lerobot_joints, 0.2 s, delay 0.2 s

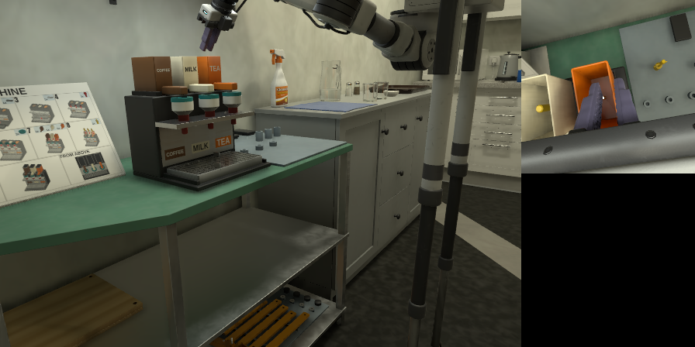R joints -85 104 71 94 81 74 -13, 769 290 1161, 56 -2 -83, -2 -100 1, 17. Torso joints 648. Base. Camera -124 1178 1103, 59 -76 -27, -79 -61 -3
{"j1.pos": -84.8, "j2.pos": 104.1, "j3.pos": 70.9, "j4.pos": 93.7, "j5.pos": 81.1, "j6.pos": 74.0, "j7.pos": -13.0, "grip.pos": 15, "t1.pos": 648.4, "forward.pos": 0.0, "left.pos": 0.0, "turn_left.pos": 0.0}

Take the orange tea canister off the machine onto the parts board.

{"j1.pos": -85.0, "j2.pos": 103.4, "j3.pos": 71.6, "j4.pos": 94.6, "j5.pos": 81.9, "j6.pos": 73.3, "j7.pos": -13.4, "grip.pos": 15, "t1.pos": 648.4, "forward.pos": 0.0, "left.pos": 0.0, "turn_left.pos": 0.0}
